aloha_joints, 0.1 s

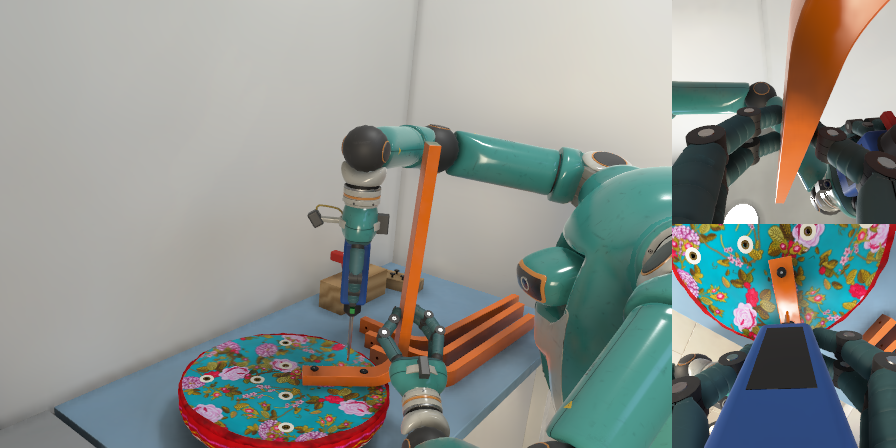R joints 106 24 -68 77 -85 96 -21, 463 64 253, 0 1 -100, 11 -99 -1, 36, tips 0 -25 145, 12 28 146, -12 28 146. L joints 46 57 -78 107 -139 -57 98, 366 39 209, 19 -85 50, 97 24 3, 13, tips 0 23 145, 12 -7 146, -12 -7 144. Torso joints 474. Base. Camera 364 1021 663, 14 -95 -30, -98 -16 7
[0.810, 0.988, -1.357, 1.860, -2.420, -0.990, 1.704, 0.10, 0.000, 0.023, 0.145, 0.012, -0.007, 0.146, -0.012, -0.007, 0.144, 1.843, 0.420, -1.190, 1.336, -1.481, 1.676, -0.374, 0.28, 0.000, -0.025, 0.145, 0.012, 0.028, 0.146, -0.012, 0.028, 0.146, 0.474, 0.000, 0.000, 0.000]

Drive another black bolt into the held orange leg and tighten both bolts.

[0.809, 0.984, -1.360, 1.857, -2.423, -0.995, 1.706, 0.00, 0.000, -0.004, 0.133, 0.012, 0.011, 0.137, -0.012, 0.016, 0.130, 1.870, 0.346, -1.204, 1.117, -1.491, 1.678, -0.449, 0.16, 0.000, 0.004, 0.132, 0.012, 0.005, 0.139, -0.012, 0.004, 0.139, 0.475, 0.000, 0.000, 0.000]
